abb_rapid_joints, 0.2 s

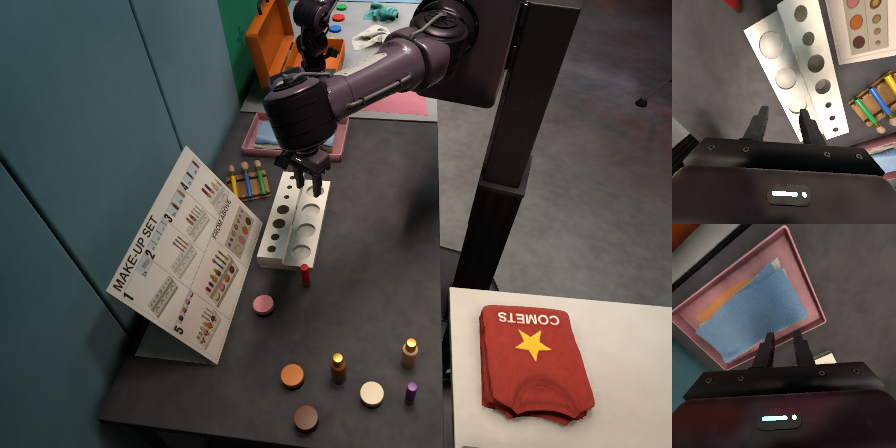R joints 96 17 -121 94 -61 3 87, 458 -61 152, 0 0 -100, -98 18 0, 26. L joints 98 67 -123 127 -67 -14 42, 333 266 161, 0 0 -100, 97 -26 0, 44. Torso joints 832. Base. Camera -76 1016 963, 28 -61 -74, -92 -38 -3
T_ROB_R: MoveAbsJ [96.4,17.1,-120.8,94.4,-60.7,3.5,87.1], vmax, fine, tool0;
T_ROB_R: g_MoveTo 26.3;
T_ROB_L: MoveAbsJ [97.5,67.2,-123.4,127.2,-66.6,-13.7,41.5], vmax, fine, tool0;
T_ROB_L: g_MoveTo 43.9;
Set_torso [831.9];
Set_base [0.0,0.0,0.0];

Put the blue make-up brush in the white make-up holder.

T_ROB_R: MoveAbsJ [96.4,17.1,-120.8,94.5,-60.7,3.5,87.1], vmax, fine, tool0;
T_ROB_L: MoveAbsJ [97.6,67.3,-123.5,127.3,-66.5,-13.7,41.5], vmax, fine, tool0;
Set_base [0.9,0.3,6.9];
